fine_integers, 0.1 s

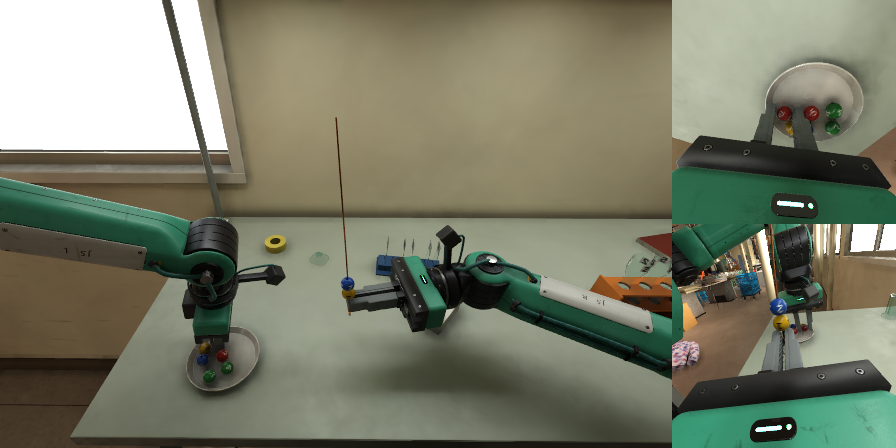R 472 -25 129, -18 98 -4, 98 18 4, 4. L 484 208 22, 7 17 -98, -98 -17 -10, 23. Base. Head 1 35. Camera 143 1 500, 82 1 -57, 1 -100 0
47220,-2475,12890,-10838,-13441,-10867,435,48371,20771,2188,-22745,19024,844,2296,0,0,0,96,6046

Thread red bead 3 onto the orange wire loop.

47233,-2449,12888,-10839,-13441,-10865,0,48361,20850,2208,-22692,18988,939,1596,-3,19,1,123,6057
